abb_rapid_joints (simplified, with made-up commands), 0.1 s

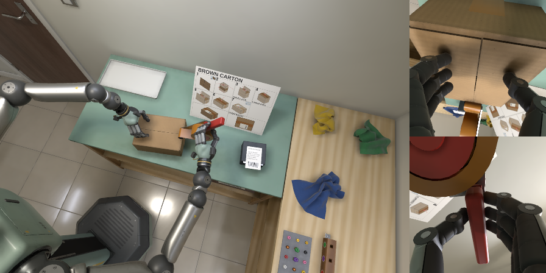R joints 39 42 -34 78 -14 9 -2, 809 -244 260, 85 53 1, -43 67 60, 16, tips 0 -18 144, 23 14 145, 0 15 146, -23 16 146. L joints 92 26 -101 79 -55 12 -1, 651 41 128, 14 -42 -90, 85 52 -11, 71, tips 0 45 145, 23 -43 147, 0 -44 147, -23 -43 147. Torso joints 751. Base. Camera 492 -481 1224, 27 22 -94, 63 -78 0
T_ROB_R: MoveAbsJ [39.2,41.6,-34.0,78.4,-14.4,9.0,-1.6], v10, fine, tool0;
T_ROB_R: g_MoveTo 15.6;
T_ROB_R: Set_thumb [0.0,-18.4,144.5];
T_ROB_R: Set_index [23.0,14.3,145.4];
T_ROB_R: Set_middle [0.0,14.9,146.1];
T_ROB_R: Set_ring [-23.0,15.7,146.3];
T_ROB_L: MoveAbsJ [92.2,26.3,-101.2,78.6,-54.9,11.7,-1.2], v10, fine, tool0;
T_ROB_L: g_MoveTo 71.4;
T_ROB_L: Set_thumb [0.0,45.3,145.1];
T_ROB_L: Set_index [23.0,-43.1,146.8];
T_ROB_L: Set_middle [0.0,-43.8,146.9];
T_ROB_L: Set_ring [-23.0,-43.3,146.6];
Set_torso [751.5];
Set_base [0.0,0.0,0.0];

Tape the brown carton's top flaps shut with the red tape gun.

T_ROB_R: MoveAbsJ [40.0,44.3,-37.7,89.4,-11.5,0.1,-12.7], v500, fine, tool0;
T_ROB_R: g_MoveTo 1.0;
T_ROB_R: Set_thumb [0.0,12.6,128.2];
T_ROB_R: Set_index [23.0,0.5,139.8];
T_ROB_R: Set_middle [0.0,-3.1,138.4];
T_ROB_R: Set_ring [-23.0,-3.2,137.8];
T_ROB_L: MoveAbsJ [91.5,26.2,-101.5,78.1,-54.5,11.7,-1.4], v60, fine, tool0;
T_ROB_L: g_MoveTo 60.1;
T_ROB_L: Set_thumb [0.0,37.7,145.1];
T_ROB_L: Set_index [23.0,-39.1,146.9];
T_ROB_L: Set_middle [0.0,-39.1,146.9];
T_ROB_L: Set_ring [-23.0,-39.5,146.6];
